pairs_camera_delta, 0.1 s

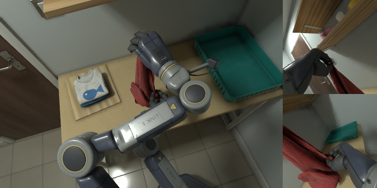R 54 0 723, -30 -60 74, 94 -33 11, 0, tips 16 45 122, 21 59 126, 4 56 125, -12 53 121, -27 55 109. L 5 -146 522, -40 -27 88, 42 80 44, 0, tips 16 -47 121, 21 -60 126, 4 -57 125, -12 -53 121, -27 -55 109. Base. Camera 1687, -9 -46 -88

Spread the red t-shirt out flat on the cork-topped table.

R: position x=+1 y=-1 z=+0 thumb thumb_x=+1 thumb_y=+17 thumb_z=-8 index index_x=-1 index_y=-16 index_z=-6 middle middle_x=+0 middle_y=-5 middle_z=-2 ring ring_x=+0 ring_y=-1 ring_z=+0 little little_x=+0 little_y=-1 little_z=+0 | L: position x=+0 y=+0 z=+0 rotation rx=+0.0 ry=-0.1 rz=+0.0 grip=+1 thumb thumb_x=+2 thumb_y=-15 thumb_z=-7 index index_x=-2 index_y=+14 index_z=-5 middle middle_x=+0 middle_y=+5 middle_z=-2 ring ring_x=+0 ring_y=+0 ring_z=+0 little little_x=+0 little_y=+0 little_z=+0
